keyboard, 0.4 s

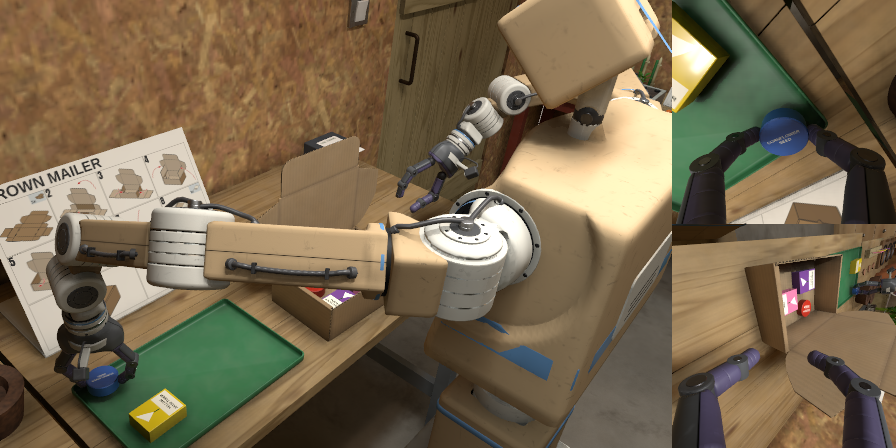R 209 646 1132, -62 68 -38, -57 -73 -37, 50, tips 0 -34 146, 0 33 147. L -318 769 696, -3 99 17, -98 0 -18, 43, tips 0 30 146, 0 -30 146. Base. Camera 1603, 4 54 84, 100 -8 0

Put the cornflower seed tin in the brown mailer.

L> d60 r41 w31 q6 x15
